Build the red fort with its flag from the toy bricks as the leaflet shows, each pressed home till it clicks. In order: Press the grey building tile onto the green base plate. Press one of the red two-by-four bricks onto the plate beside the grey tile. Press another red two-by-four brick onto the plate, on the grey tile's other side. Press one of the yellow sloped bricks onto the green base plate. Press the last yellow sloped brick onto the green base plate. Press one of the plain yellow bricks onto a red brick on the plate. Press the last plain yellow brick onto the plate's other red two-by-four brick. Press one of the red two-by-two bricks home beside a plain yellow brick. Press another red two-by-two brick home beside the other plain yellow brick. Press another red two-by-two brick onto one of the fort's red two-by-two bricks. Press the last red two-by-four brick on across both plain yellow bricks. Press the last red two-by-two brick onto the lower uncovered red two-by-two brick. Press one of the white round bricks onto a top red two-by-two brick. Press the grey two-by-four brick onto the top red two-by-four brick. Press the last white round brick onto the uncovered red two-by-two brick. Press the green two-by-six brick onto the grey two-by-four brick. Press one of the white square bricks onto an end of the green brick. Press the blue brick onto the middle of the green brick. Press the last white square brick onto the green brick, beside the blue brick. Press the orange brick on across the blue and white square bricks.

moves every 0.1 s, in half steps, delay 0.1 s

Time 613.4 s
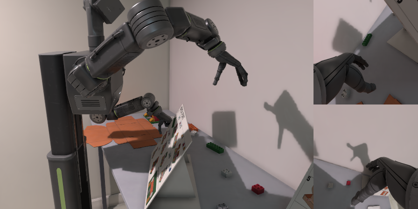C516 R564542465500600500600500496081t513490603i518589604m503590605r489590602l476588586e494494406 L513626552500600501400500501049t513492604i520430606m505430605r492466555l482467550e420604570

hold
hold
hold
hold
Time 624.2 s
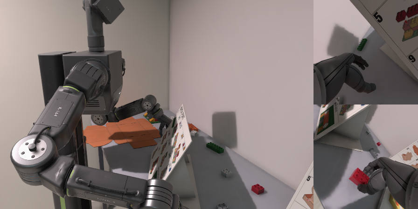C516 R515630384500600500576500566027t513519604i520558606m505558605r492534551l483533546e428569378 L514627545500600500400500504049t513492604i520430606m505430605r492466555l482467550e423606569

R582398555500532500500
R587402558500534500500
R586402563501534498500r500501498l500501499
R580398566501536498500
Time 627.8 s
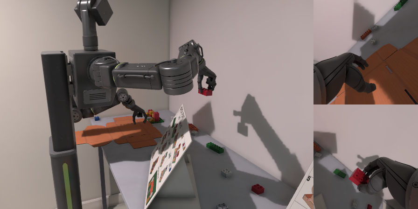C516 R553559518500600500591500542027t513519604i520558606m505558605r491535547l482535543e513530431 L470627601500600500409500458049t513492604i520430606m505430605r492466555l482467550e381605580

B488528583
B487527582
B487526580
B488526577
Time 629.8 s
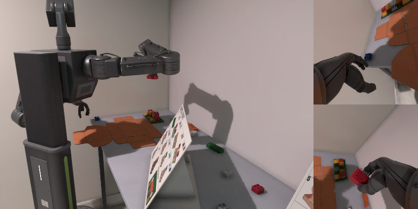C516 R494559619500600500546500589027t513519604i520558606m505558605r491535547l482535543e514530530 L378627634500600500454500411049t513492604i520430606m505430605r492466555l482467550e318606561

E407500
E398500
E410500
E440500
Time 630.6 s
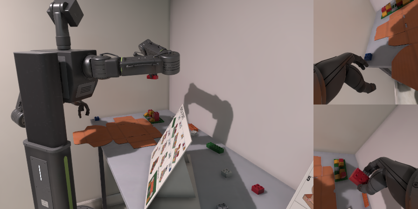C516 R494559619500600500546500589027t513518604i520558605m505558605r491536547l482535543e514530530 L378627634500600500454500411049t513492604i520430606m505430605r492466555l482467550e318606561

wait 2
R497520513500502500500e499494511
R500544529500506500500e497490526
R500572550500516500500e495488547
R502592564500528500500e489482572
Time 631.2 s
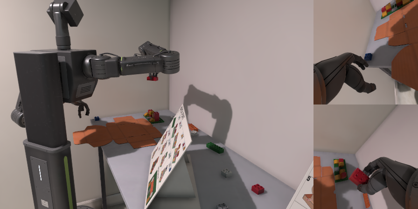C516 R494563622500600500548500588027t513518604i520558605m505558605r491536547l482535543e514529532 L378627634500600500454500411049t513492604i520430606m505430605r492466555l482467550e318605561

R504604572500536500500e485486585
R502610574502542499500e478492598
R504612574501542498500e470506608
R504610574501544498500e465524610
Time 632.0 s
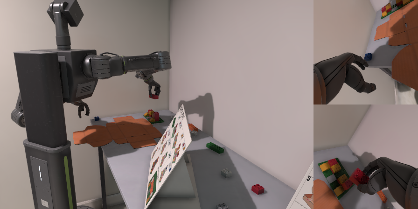C516 R496599646499600499581501559027t513518604i520558605m505558605r491536547l482535543e506532562 L378627634500600500454500411049t513492604i520430606m505430605r492466555l482467550e318605561

R501610570501542498500
R501606562502540499500
R500594544502532499500
R499576525502522499500
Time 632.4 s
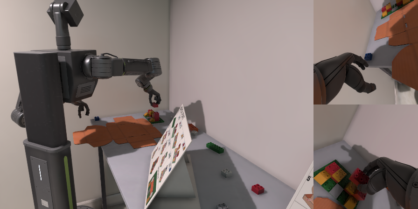C516 R496616658500600499592501539027t513518604i520558605m505558605r491536547l482535543e494542579 L378627634500600500454500411049t513492604i520430606m505430605r492466555l482467550e318605561

R499548511502512499500
R499524502
hold
hold
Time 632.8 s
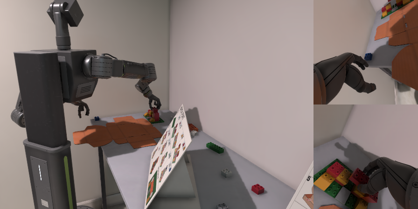C516 R496624660500600500595501532027t513518604i520558605m505558605r491536547l482535543e487549584 L378627634500600500454500411049t513492604i520430606m505430605r492466555l482467550e318605561

hold
R491504505501498498500
R484508509503496495500
R484508509
R491508505
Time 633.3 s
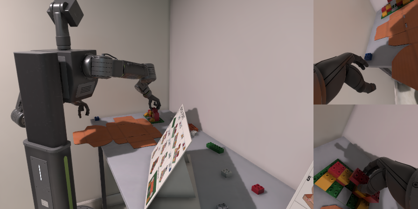C516 R495625661501600500594499533027t513518604i520558605m505558605r491536547l482535543e486550584 L378627634500600500454500411049t513492604i520430606m505430605r492466555l482467550e318605561

R498506501
R499506498
R499504498
R499504498
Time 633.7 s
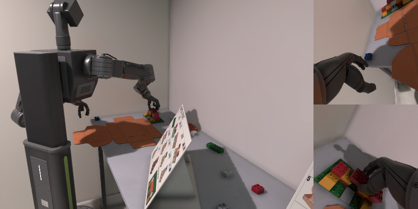C516 R495627662502600501594498534027t513518604i520558605m505558605r491536547l482535543e485551585 L378627634500600500454500411049t513492604i520430606m505430605r492466555l482467550e318605561

R499504498
R499504498
hold
hold
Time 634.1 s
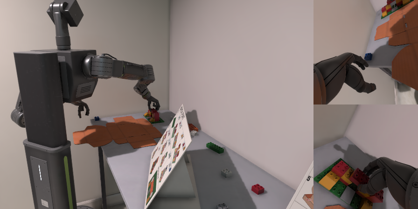C516 R494627662502600501594498534027t513518604i520558605m505558605r491536547l482535543e484552585 L378627634500600500454500411049t513492604i520430606m505430605r492466555l482467550e318605561

R499504498t501520495i499489497m500490496
R499506498t503532488i498483494m500485493r500500501
R499510498t504539482i498479492m499481491
R499514498
R499518498t504540481r500501500
R499522498i497479492m500481491
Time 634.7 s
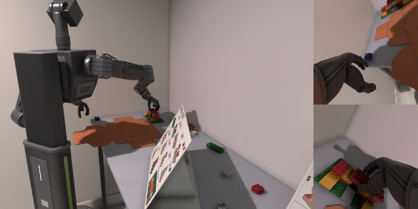C516 R494628662502600501594498534025t512519604i520557605m505557604r491536548l482535543e484552585 L378627634500600500454500411049t513492604i520430606m505430605r492466555l482467550e318605561

hold
hold
hold
R499510498t503531488i497484494m498485494
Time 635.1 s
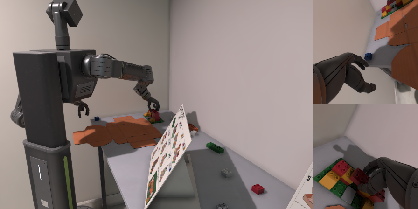C516 R495629662502600501594498533025t512519604i520557605m506557604r492536548l482535543e483553585 L377627633500600500454500411049t513492604i520430606m505430605r492466555l482467550e318605561

R499504498t501511498i499494499m499495499e501494502
R499502498t500499500i500501500m500501500
R499500498t500499500i501501500m501501500
Rt500499500i501502500m501502500
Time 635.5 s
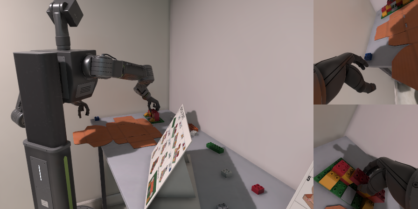C516 R495629662502600501594498533028t512517604i520558605m506558605r492536548l482535543e484552586 L378627634500600500454500411049t513492604i520430606m505430605r492466555l482467550e318606561

R499492496t500499500i500502500m500502500
R504470491500502500500t500495500i500506500m500506500r500499501l500500501
R512448482500506500500t501489500i500511500m500511500l500499503
R534444453500520500500t500492500i500509500m499509500r500499503e545458469
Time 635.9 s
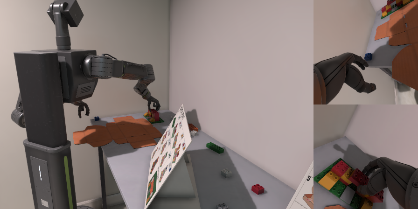C516 R495626661502600501594498533035t512514604i520562605m506562605r492536548l482535543e484551585 L378627634500600500454500411049t513492604i520430606m505430605r492466555l482467550e318606561

R557454423500532500500t500496500r500497504l500498504e555450459
R576472400500542500500r500499505l500500503e559448450
R584486387499546502500r500499504e557450444
R589494381499548502500l501500501e555464439
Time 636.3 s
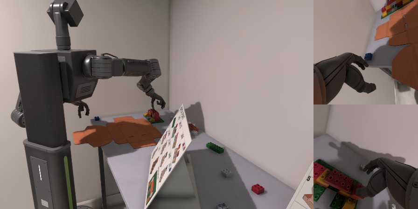C516 R504620650502600501599498517049t512508604i520570605m505570605r492534553l482533548e493543579 L378627634500600500454500411049t513492604i520430606m505430605r492466555l482467550e318606561

R589498381499550502500r500500502l500500501e549466438
R589500381498550501500e543470440
R589498381498550501500l500500501e541478439
R589498381498550501500e541490430
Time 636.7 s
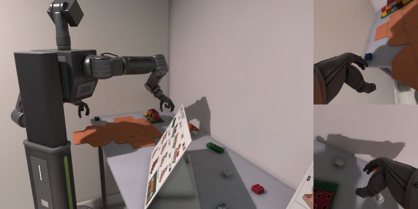C516 R518619631501600501599499489049t512508604i520570605m505570605r492534555l481534549e501537569 L378627634500600500454500411049t513492604i520430606m505430605r492466555l482467550e318605561

R589498381500548500500e539498426
R589500381500548500500e534496430
R590500383500548500500
R588500384498548501500
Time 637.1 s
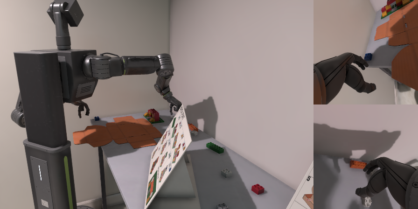C516 R533619612501600501593500463049t512508604i520570605m505570605r492534555l482533549e508536557 L378627634500600500454500411049t513492604i520430606m505430605r492466555l482467550e318605561

R586498384498548501500
R584498387498548501500
R582498392500544500500
R568498408500536500500
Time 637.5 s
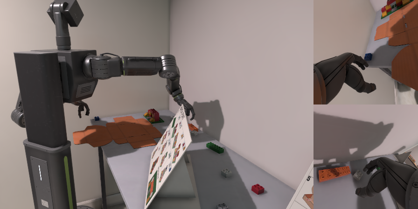C516 R548619593500600500579500439049t512508604i520570605m505570605r492534555l482533549e512536546 L378627634500600500454500411049t513492604i520430606m505430605r492466555l482467550e318606561

R552498427500526500500e507502465
R531498454e503498482
hold
R504496493
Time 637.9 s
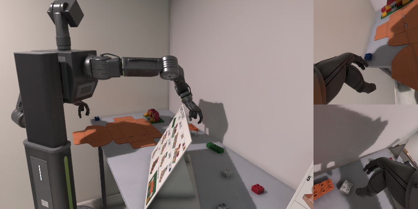C516 R556619582500600500570501429049t512508604i520570605m505570605r492534555l482533549e513537539 L378627634500600500454500411049t513492604i520430606m505430605r492466555l482467550e318606561

hold
hold
R498498499
hold
hold
R496498499
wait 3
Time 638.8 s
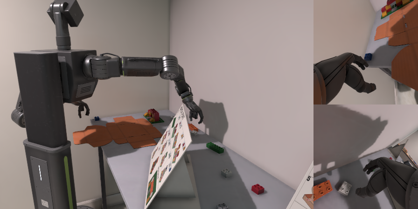C516 R556619582500600500570500428049t512508604i520570605m505570605r492534555l482533549e513537539 L378627634500600500454500411049t513492604i520430606m505430605r492466555l482467550e318606561

B499498499
B495492496
B489483491
R500500494 B482474485
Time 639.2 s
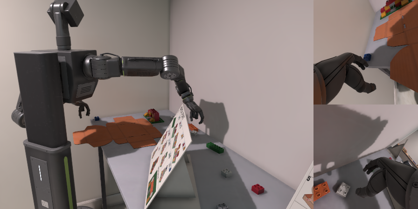C516 R557619579500600500569500428049t512508604i520570605m505570605r492534555l482533549e514536537 L379627632500600499454500411049t513492604i520430606m505430605r492466555l482467550e319606560

B477466480
B473459476
B469453473
R500500500 B465448471
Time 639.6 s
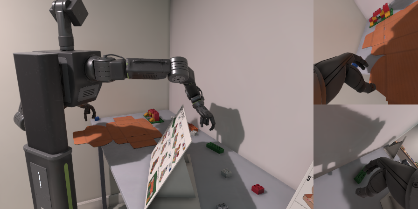C516 R569619550500600500565500424049t512508604i520570605m505570605r492534555l482533549e522536514 L395627615500600500448500414049t513492604i520430606m505430605r492466555l482467550e328606549

B463445469
B462444468
B462445468
B463446469
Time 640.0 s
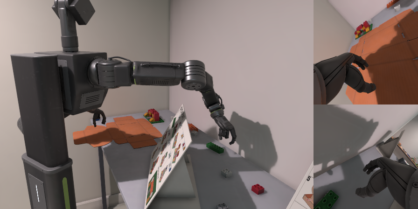C516 R583620507500600500557500418049t512508604i520570605m505570605r492534555l482533549e533536477 L416627588500600500440500420049t513492604i520430606m505430605r492466555l482467550e342606529

B466449470
B469453472
B472458476
B477465480
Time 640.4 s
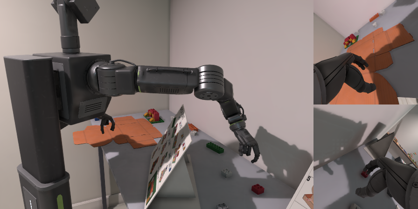C516 R592620467500600500550500413049t512508604i520570605m505570605r492534555l482533549e539537440 L432627562500600500434500425049t513492604i520430606m505430605r492466555l482467550e355606509

B482473485
B488482489
B494490495
hold
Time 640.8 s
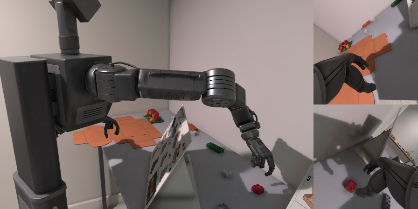C516 R595619447500600501546500411049t512508604i520570605m505570605r492534555l482533549e542536420 L439627549500600500431500428049t513492604i520430606m505430605r492466555l482467550e360606498

hold
hold
hold
hold
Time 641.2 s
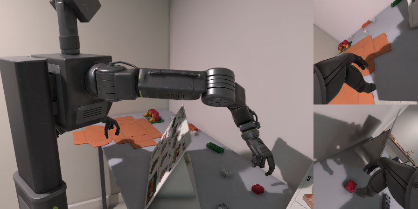C516 R595619448500600500546500411049t512508604i520570605m505570605r492534555l482533549e542537419 L439627549500600500431500428049t513492604i520430606m505430605r492466555l482467550e361606497

hold
hold
hold
R496522500
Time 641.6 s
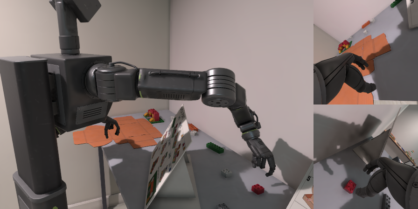C516 R595619447500600500546500411049t512508604i520570605m505570605r492534555l482533549e542537419 L440627549500600500431500428049t513492604i520430606m505430605r492466555l482467550e361606497

R496546500500502500500t500503500i500497500m500498500l501499501
R496574500500504500500t500505500i500495500m500495500
R495588503t500505500
R495584503500504500500t500505500i500495500m500495500
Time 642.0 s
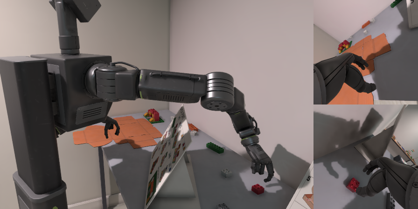C516 R595628447500600500545500411043t512511604i520566605m505567605r492534555l482533550e542540421 L439627549500600500431500428049t513492604i520430606m505430605r492466555l482467550e361606497

R496570500t500504500i500495500m500496500
R497544499t500504500i500495500m500496500
Rt500504500i500495500m500496500
Rt500504500i500495500m500496500
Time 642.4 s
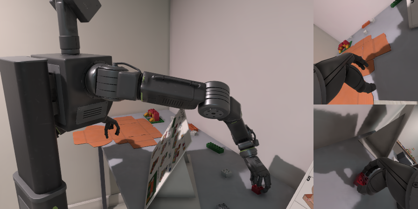C516 R595639448499600500544500410033t513516604i520561605m505562605r492534555l482532550e541548427 L440627549500600500431500428049t513492604i520430606m505430605r492466555l482467550e361606497

Rt500504500i500495500m500496500
Rt500499500i499500500m500496500
Rt500502500i499498500m500500501
Rt501508498i499496499m500498499r500500499l500500499
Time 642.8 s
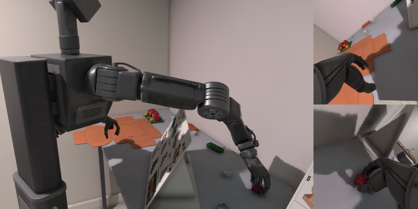C516 R595639448500600500544500410030t512516605i520559606m505559605r492534555l482532550e541548427 L439627549500600500431500428049t513492604i520430606m505430605r492466555l482467550e361606497

Rt501515497i499493498m500496498r500500497l500500498
Rt501517496i499492498m500494498
Rm500494498l501500498
R499498498i499491498m500493498r500500498l501500498
Rr500500498
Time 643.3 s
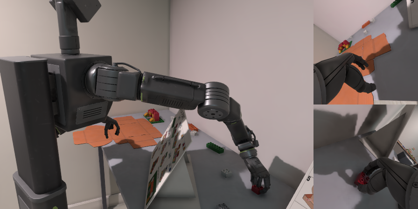C516 R595639448500600500544500410027t512519604i520558605m505559605r492534553l483533548e541548428 L439627549500600500431500428049t513492604i520430606m505430605r492466555l482467550e361606497

Rr500500498l500500498
hold
Rr500500498l500500498
hold
R497498499
R496482500r500501498l500501499
R496456505e504470488
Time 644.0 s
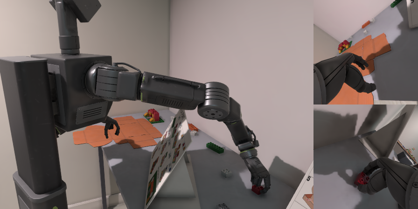C516 R595639448500600500544500410027t512519604i520558605m506558605r492533549l482533545e541549427 L439627549500600500431500428049t513492604i520430606m505430605r492466555l482467550e361606497

R491432527499496498500e505458490
R482420561499492498500e506454510
R471426595500490500500e504462533
R465440620500488500500t502515496i500492498r499501499l500501499e502470563
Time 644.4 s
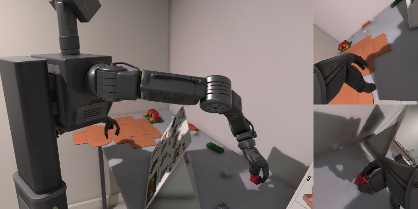C516 R593629453500600500546500411027t512519604i520558605m506558605r492534548l482534544e542543426 L439627549500600500431500428049t513492604i520430606m505430605r492466555l482467550e361606497

R463452631500488500500e498476582
R461460636500488500500e492474598
R461462636500488500500e485476607
R462464634500488500500e479478611
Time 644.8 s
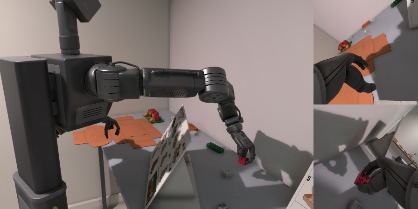C516 R588621475500600500552500415027t512519604i521558605m506558605r491535547l482535543e542538437 L440627549500600500431500428049t513492604i520430606m505430605r492466555l482467550e361606497

R463468621500488500500e475482602
R469474600e473488588
R478480569500494500500e481494562
R487488539e488498536
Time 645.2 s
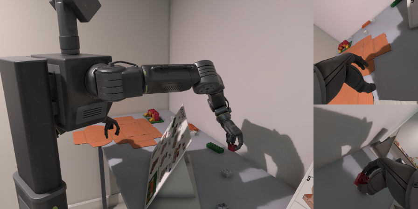C516 R583617494500600500557500418027t512519604i521558605m506558605r491535547l482535543e538535454 L439627549500600500431500428049t513492604i520430606m505430605r492466555l482467550e361606497

Re494500516
hold
hold
hold
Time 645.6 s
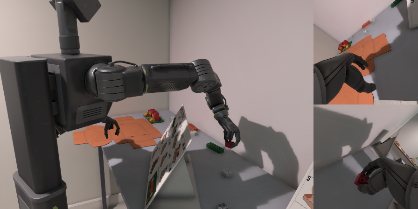C516 R582616497500600500558500418027t512519604i521558605m506558605r491535547l482535543e537534458 L439627549500600500431500428049t513492604i520430606m505430605r492466555l482467550e361606497

B502502502
B506508509
B512516519
B519524530
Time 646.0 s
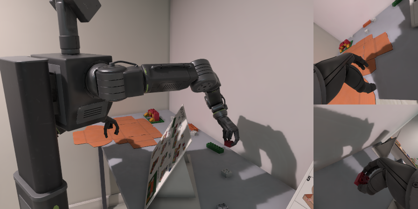C516 R581616502500600500559500419027t512519604i521558605m506558605r491535547l482535543e536534461 L438626551500600500432500427049t513492604i520430606m505430605r492466555l482467550e360606498

B525532539
B530539547
B534545553
Rt503515497m499493498r500501500 B537549559
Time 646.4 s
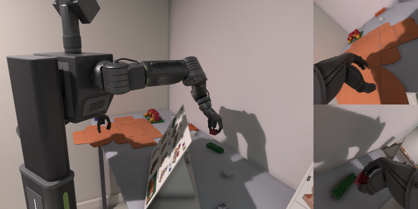C516 R570616541500600500569500427027t512519604i521558605m506558605r491535547l482535543e532534491 L422627572500600500441500419049t513492604i520430606m505430605r492466555l482467550e353606508

B539553563
B540554565
B540554564
B539553563
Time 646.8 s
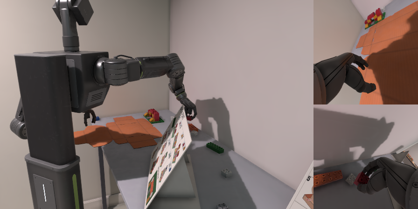C516 R545616597500600500581500441027t514518604i521558605m505558605r491536547l482535543e518534539 L394627599500600500458500409049t513492604i520430606m505430605r492466555l482467550e338606523

B537551560
B534546555
B530540548
B526533540
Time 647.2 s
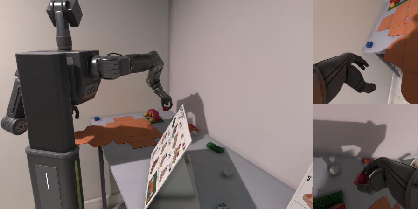C516 R513616643501600500590499456027t514518604i521558605m505558605r491536547l482535543e495534582 L363627619500600500474500403049t513492604i520430606m505430605r492466555l482467550e322605534

B520526532
Rt500516496 B514518522
B508510512
hold
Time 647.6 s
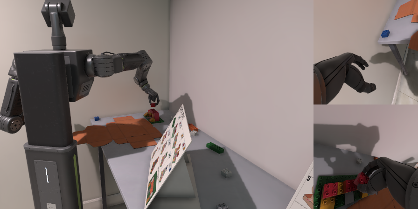C516 R494616663501600500593499464027t513518604i521558605m505558605r491536547l482535543e480534604 L347627627500600500483500402049t513492604i520430606m505430605r492466555l482467550e312605539

hold
hold
hold
hold
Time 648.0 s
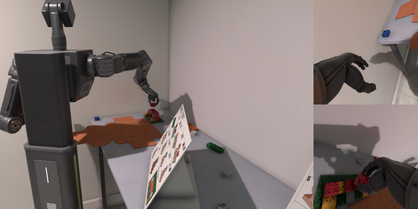C516 R494616663500600500593500465027t512519604i521558605m505558605r491536547l482535543e479534606 L347627626500600500483500401049t513492604i520430606m505430605r492466555l482467550e311605539

hold
hold
hold
R494504518500498500500
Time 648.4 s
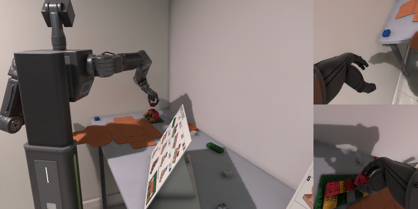C516 R494616663500600500594500465027t512519604i521558605m505558605r491536547l482535543e478534606 L347627627500600500483500401049t513492604i520430606m505430605r492466555l482467550e311606539

R485508538500492500500
R481512548500472500500
R481512546500450500500
R485514540502434500500
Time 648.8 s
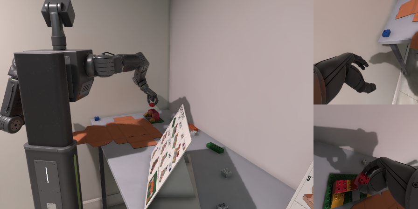C516 R492617669500600499596500472027t512519604i521558605m505558605r491536547l482535543e474537608 L347627627500600500483500401049t513492604i520430606m505430605r492466555l482467550e311606539

R487514536502426500500
R489518532502426500500e526510483
R489522526500430500500e533526479
R492526518500446500500e526530481
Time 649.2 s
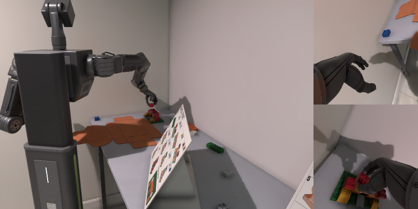C516 R490620675500600500599500512027t512519604i521558605m505558605r491536547l482535543e476538608 L347627626500600500483500401049t513492604i520430606m505430605r492466555l482467550e311606539

R496528508502462500500e520528484
R498520502502478500500e512522490
Re506512494
hold
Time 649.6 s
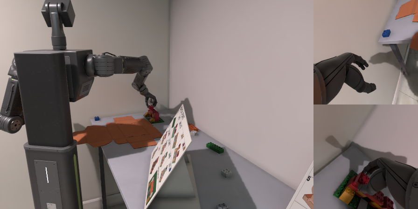C516 R489625677500600500594500533027t512519604i521558605m505558605r491536547l482535543e480542605 L347627627500600500483500401049t513492604i520430606m505430605r492466555l482467550e311606539

hold
hold
R498502500500502498500
R498506500
R498510500
